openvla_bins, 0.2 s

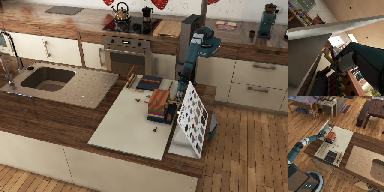R 229 38 1763, -28 96 8, -24 1 -97, 1, tips 15 36 124, 16 58 125, 7 45 63. Base. Camera 1227, -2 -81 -59

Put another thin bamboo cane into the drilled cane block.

127 128 129 128 128 128 1 128 128 128 128 128 128 128 128 128 128 128 128
